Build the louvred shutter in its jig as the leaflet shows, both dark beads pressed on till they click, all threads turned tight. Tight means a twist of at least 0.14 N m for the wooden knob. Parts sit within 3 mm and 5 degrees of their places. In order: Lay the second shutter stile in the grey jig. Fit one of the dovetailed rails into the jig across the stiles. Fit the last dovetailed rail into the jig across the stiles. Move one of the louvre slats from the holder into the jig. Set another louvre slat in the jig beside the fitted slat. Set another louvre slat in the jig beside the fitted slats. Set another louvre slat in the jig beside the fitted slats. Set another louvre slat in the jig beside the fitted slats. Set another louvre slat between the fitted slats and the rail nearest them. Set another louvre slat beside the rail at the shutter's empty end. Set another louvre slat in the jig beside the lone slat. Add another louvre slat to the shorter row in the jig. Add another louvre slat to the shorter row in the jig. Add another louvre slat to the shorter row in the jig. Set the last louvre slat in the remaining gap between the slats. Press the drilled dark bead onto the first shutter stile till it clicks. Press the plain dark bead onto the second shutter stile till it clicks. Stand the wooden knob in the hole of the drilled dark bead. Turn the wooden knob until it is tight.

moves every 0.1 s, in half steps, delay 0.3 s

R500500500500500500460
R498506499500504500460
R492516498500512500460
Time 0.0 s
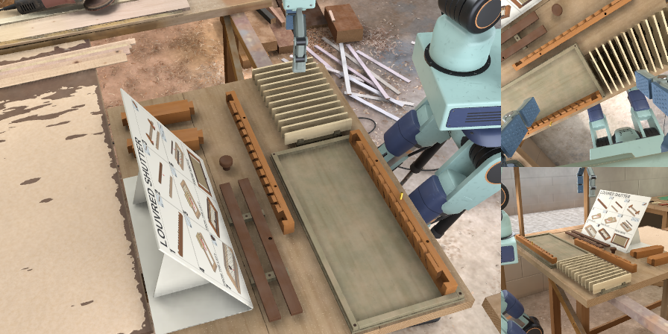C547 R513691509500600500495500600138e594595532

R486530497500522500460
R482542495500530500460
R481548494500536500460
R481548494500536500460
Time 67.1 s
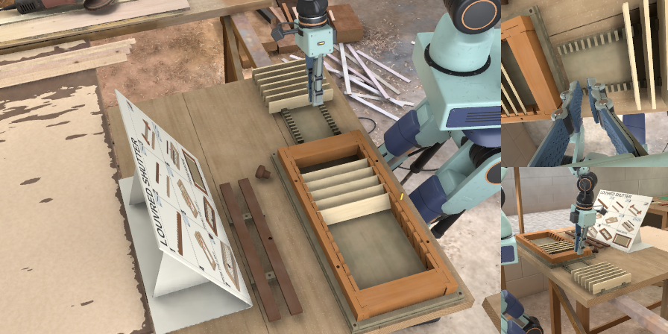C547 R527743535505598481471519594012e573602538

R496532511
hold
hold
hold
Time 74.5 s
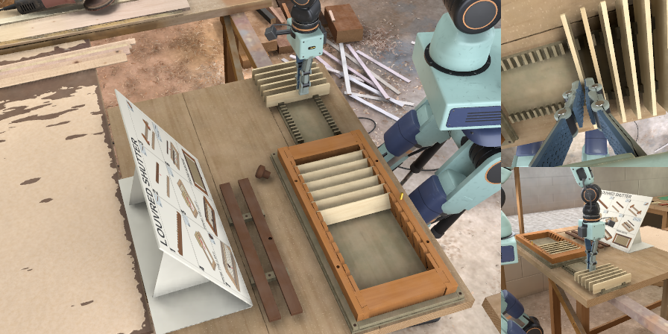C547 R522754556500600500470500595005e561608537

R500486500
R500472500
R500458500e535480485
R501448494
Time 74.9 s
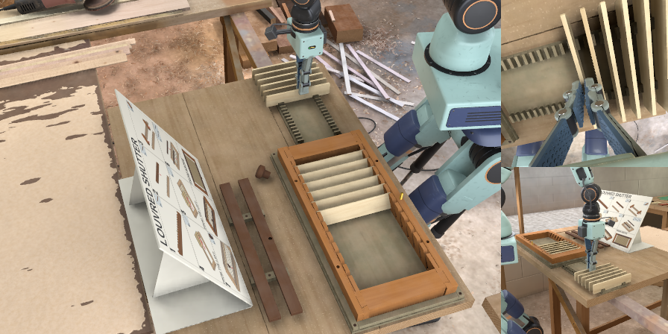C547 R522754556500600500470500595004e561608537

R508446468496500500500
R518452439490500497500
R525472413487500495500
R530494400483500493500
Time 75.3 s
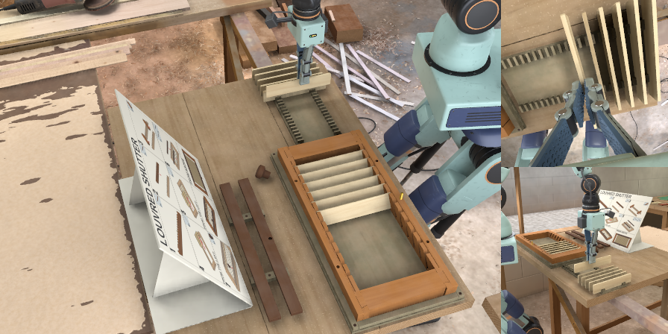C547 R522744554500600500470500595004e569604535

R531504394482500492500
R531504394481500494500
R530502396482500495500
R531502394482500495500
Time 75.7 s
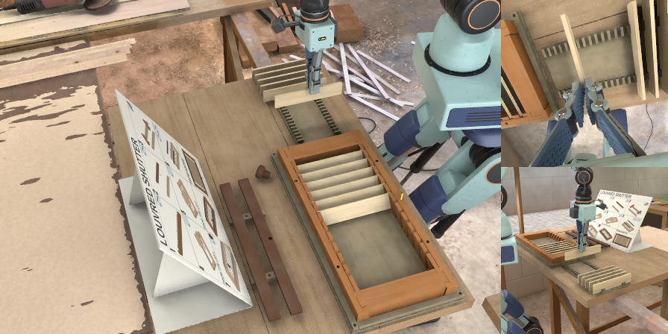C547 R528739535503599490470510595004e578600533

R531504394482500495500
R529504393481500494500
R528504395481500494500
R528504395480502496500
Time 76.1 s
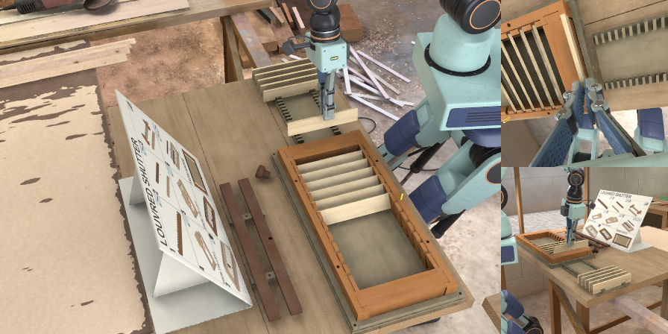C547 R533740515507598480471521593004e579599531

R530502396481502497500
R531502394482500495500
R528504395481500494500e479512475
R529504393481500494500
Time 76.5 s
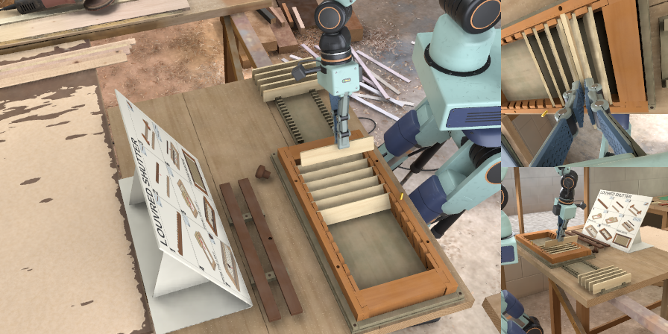C547 R540741489510593465473536589004e577600527

R529502393482500495500
R528502395481500497500
R529502393480502496500
R527504394481502494500
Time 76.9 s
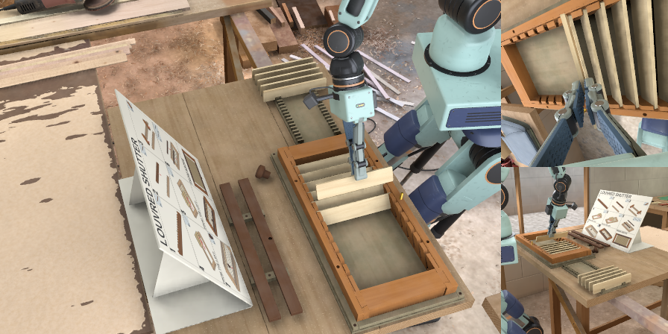C547 R547741466515588454474548584004e574603522

R525508400482500495500
R523514408486500497500
R520520431489500499500
R512526454
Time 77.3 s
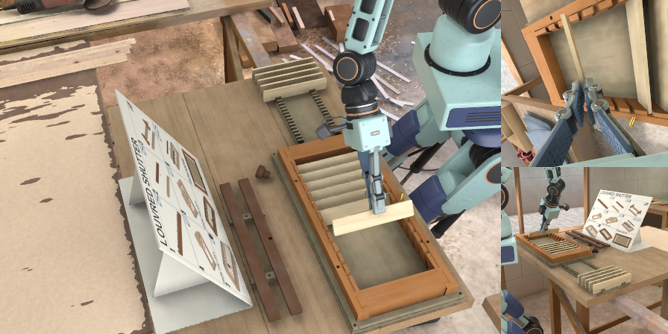C547 R554742443518580443476559577004e567607517

R504518477
R499508493
hold
hold
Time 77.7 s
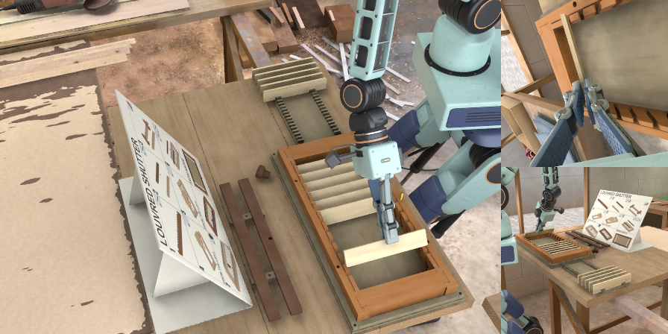C547 R557747430519577439477564573004e559614511

R501504498501500498500
R501508494502500496500
R501512494
R501514494
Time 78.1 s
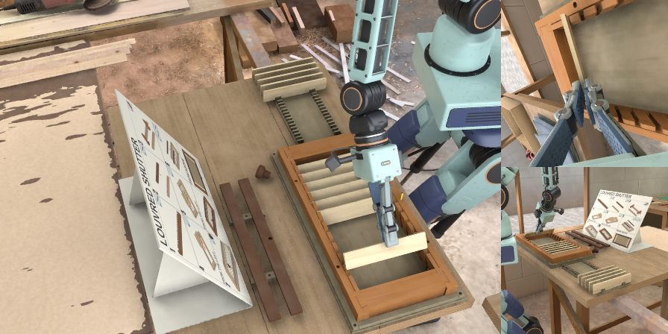C547 R557747429519577439477564573004e558615510

R504520489
R506526481
R509530475
R508530477
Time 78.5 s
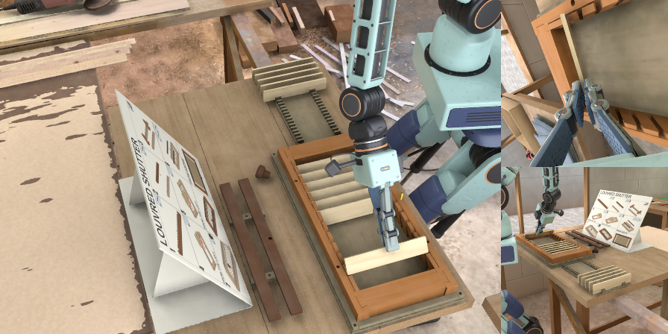C547 R558750428520577439478564573004e557617509

R503518486
hold
hold
R499500502500500500510
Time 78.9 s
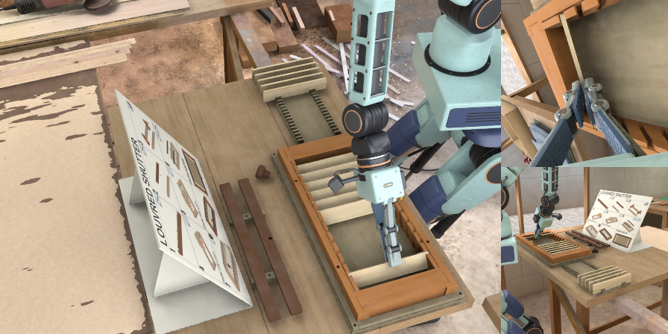C547 R559756423520577439478564573004e553623504

R499500502500500500506
hold
hold
R500496500
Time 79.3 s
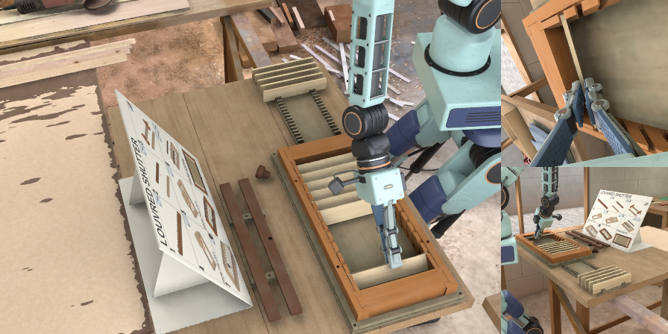C547 R559756423520577439477564573008e553623504

R495482513
R490468531
R482462561504500502500
R475468582508500502500
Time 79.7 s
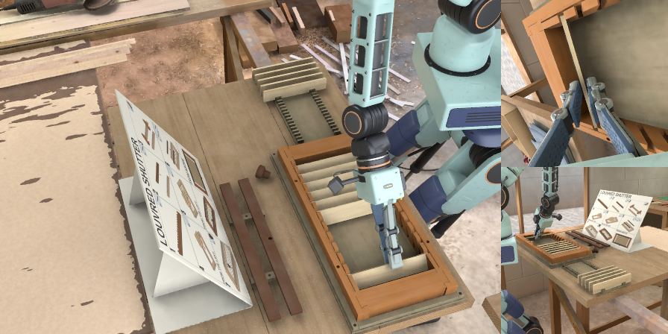C547 R559755423520577439478564573012e553623504

R472478596512500502500
R473490599514500503500
R471496603516500504500
R471498603516500504500
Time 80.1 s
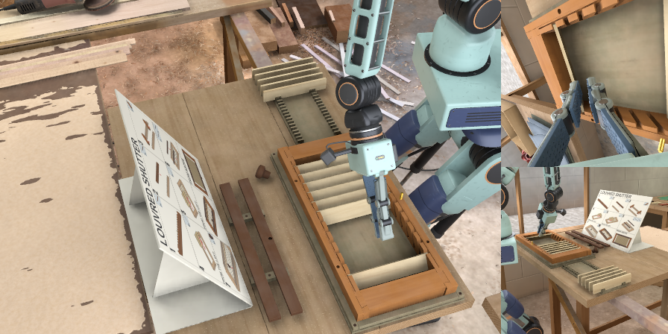C547 R555748438519579442477561576012e558614512

R470498604516500504500
R471496603516500504500e531478515
R470496604518500505500
R471496603518498505500
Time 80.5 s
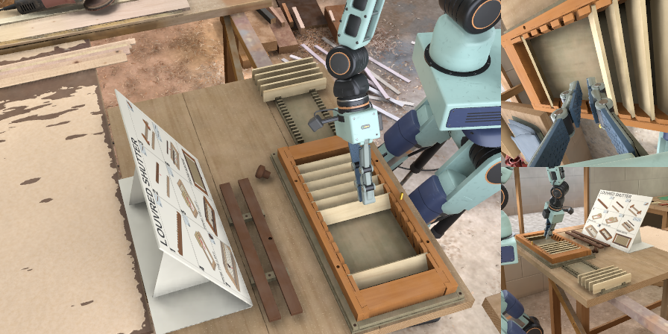C547 R549746460516586451475552582012e565608519

R471496603518498505500
R470496604516500504500
R469498602516500504500
R470498604518500505500
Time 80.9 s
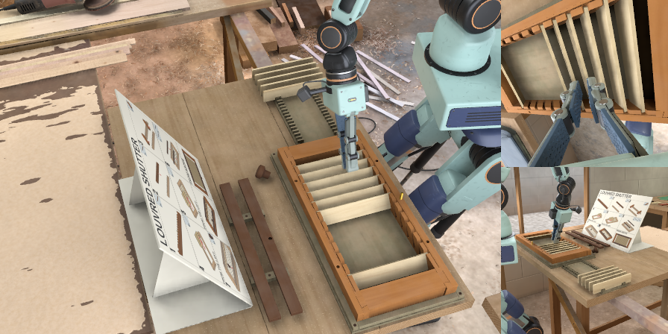C547 R543745479513591460474542587012e571604523

R470496604518500505500
R470496604518498505500
R468496603516498504500
R468496603515500506500
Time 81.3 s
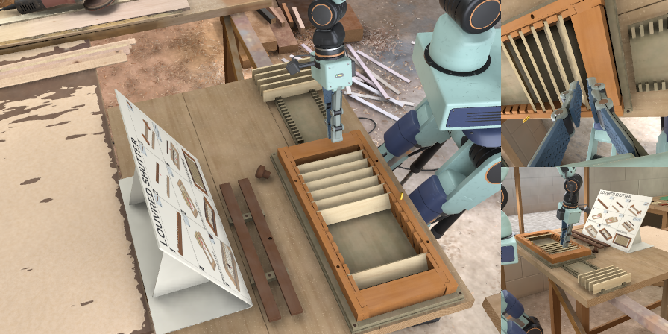C547 R536744505509595472472530591012e574602528

R467496605517500507500
R467496605518500505500
R469496602518500505500
R470496604518500505500
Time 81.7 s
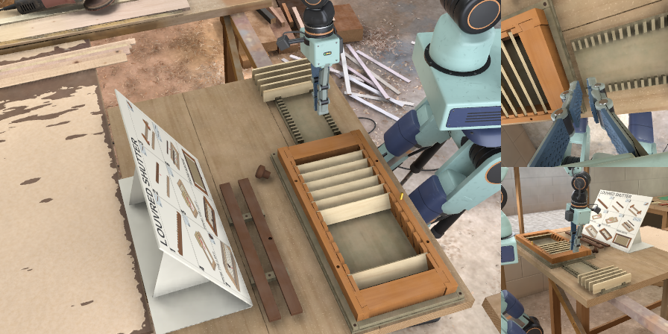C547 R531743524506598481471520594012e574601532

R470504600516500504500e477512505
R472516592514500503500e468516505
R482532561511500504500e462520507
R491540529e460520506
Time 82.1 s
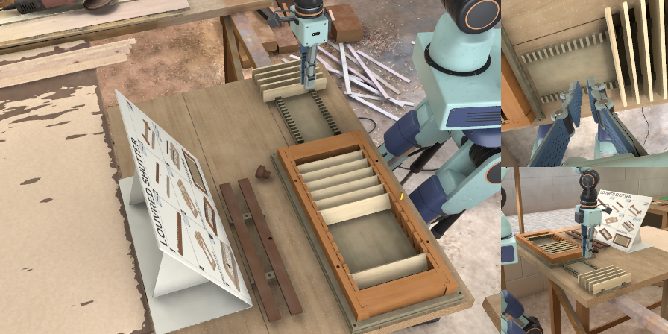C547 R523742550502600494471506595012e572602535

R498530508
hold
hold
hold
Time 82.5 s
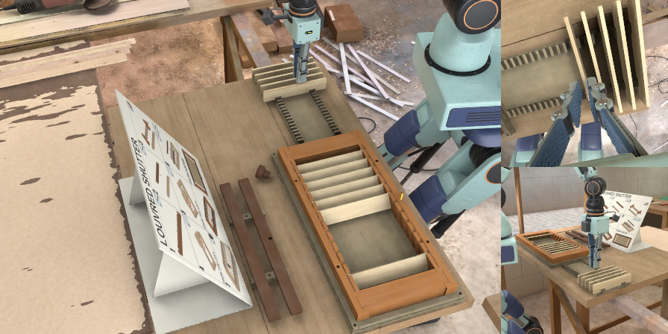C547 R520749561500600500471500596012e564606537

R500520500
R500536500502498501488
R500528500
R501508498
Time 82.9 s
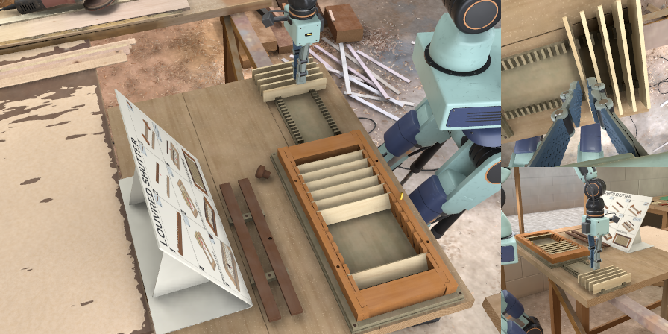C547 R520750561499600500471500596012e563606537

hold
hold
hold
hold
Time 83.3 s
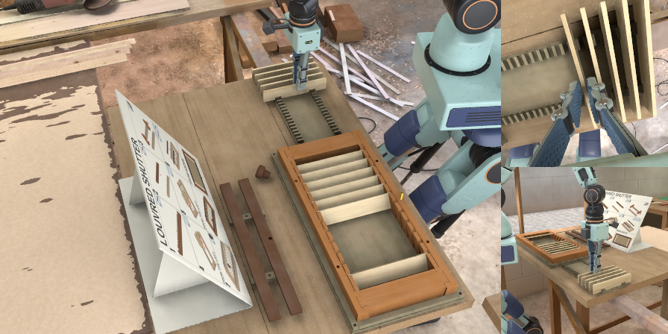C547 R520754561499600501470499595012e559609538

hold
R498498499
R498486499
R500472500
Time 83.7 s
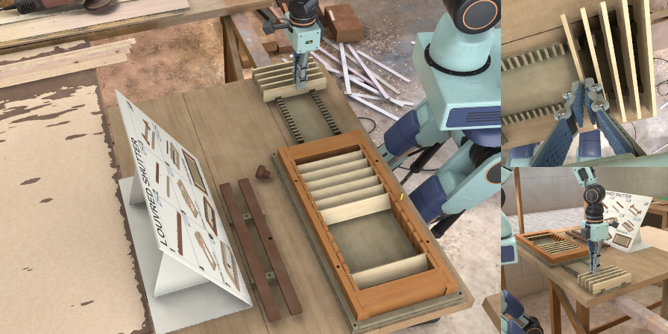C547 R520754561499600501470499595004e560609538

R502458501
R503450495498500499500
R508446468495500497500
R516450438491500495500
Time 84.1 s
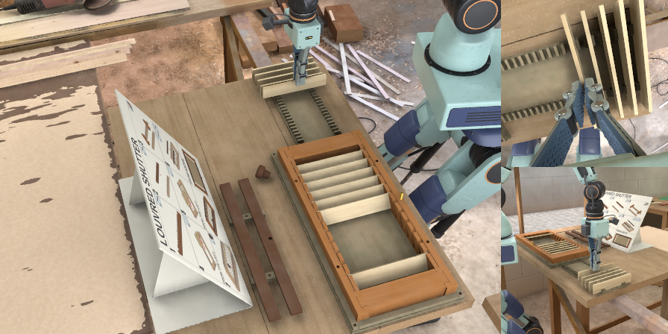C547 R520750561499600501470499595004e562607537

R524472415487500495500
R529494402483500493500
R531504398482500495500
R531504394482500495500
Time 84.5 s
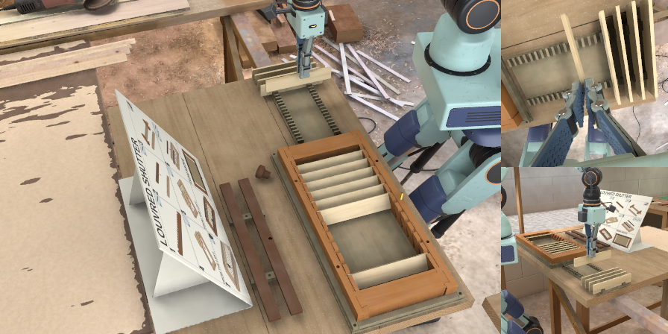C547 R522739552501600496470504595004e572602535

R530502396481500494500
R530504396481500494500
R530504396482500495500
R531502394482500495500
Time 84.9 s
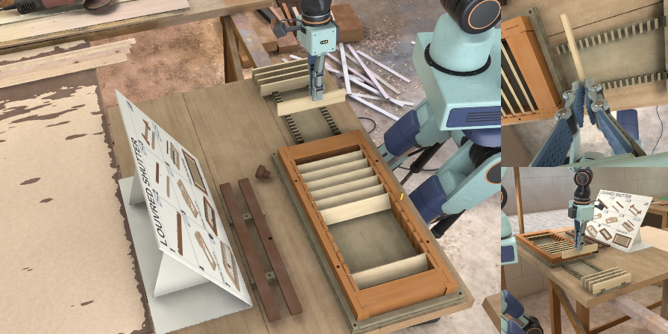C547 R529740529505599484470517594004e577600533

R531502394481500494500
R529502397481500494500e493506480
R529502397481502494500
R531504394482502495500
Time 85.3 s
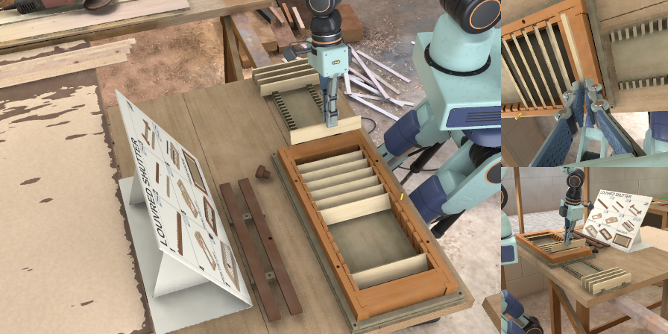C547 R535740506509596472471530591004e578600530

R530504396482500495500
R528504395482500495500
R527502396481500494500
R527502396480500496500
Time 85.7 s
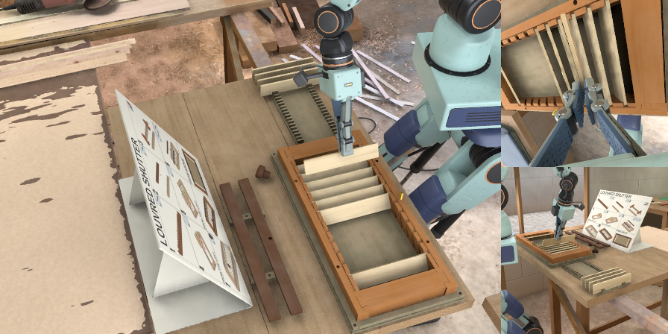C547 R542741484513591460473542587004e576601526

R528502395481500497500
R528504395482502495500
R527508401482502495500
R522514410486500497500e466530466
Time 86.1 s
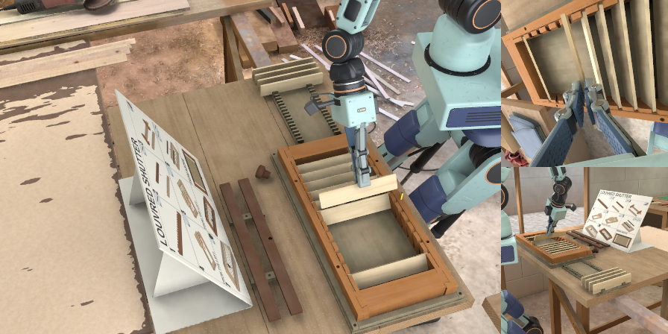C547 R548742461516584448475554580004e571604521

R517522432489500499500e471530466
R512526454e472528473
R505518478
hold
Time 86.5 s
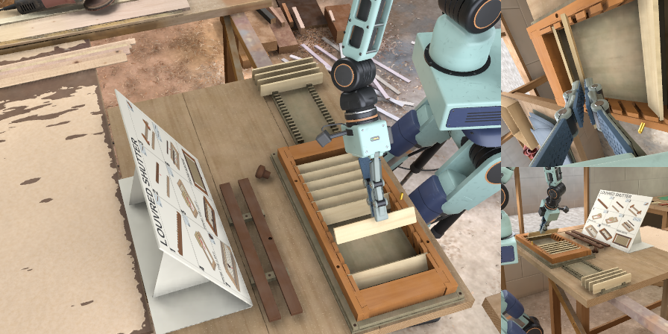C547 R554744440519578440477563574004e564610515

hold
hold
hold
R502504496501500498500
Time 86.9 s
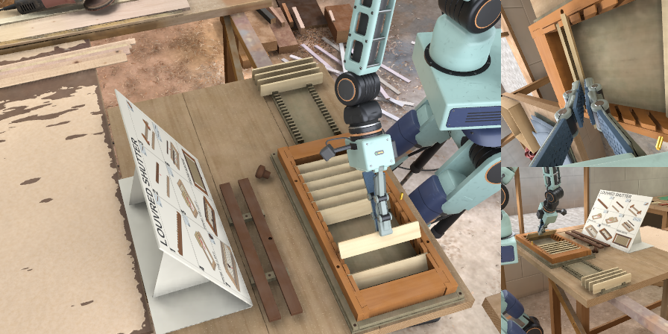C547 R555747436519577439477564573004e560613511

R501508494
R501512494
R501514494
R505520487
R507526479
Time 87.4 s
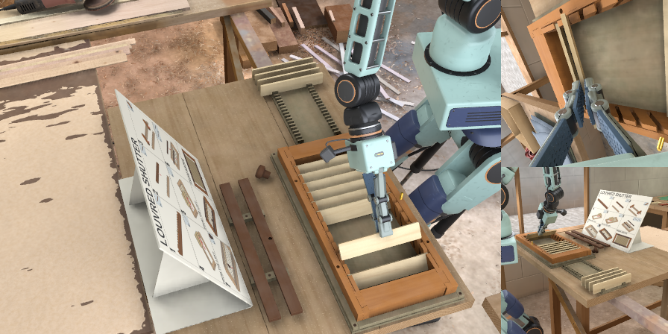C547 R555748435519577439478564574004e560614510

R506530476
R507528479
R505518487
hold
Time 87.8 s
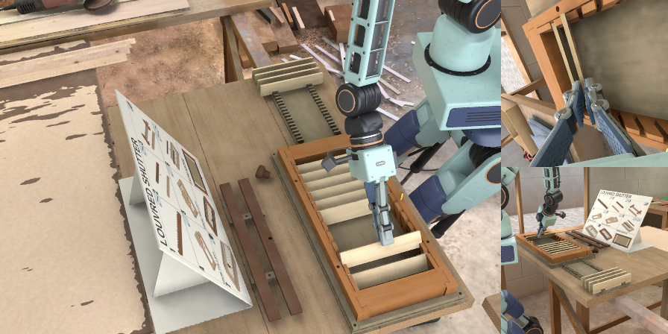C547 R556752432519577439478564573004e557617507

hold
R500500500500500500510
R500500500500500500506
hold
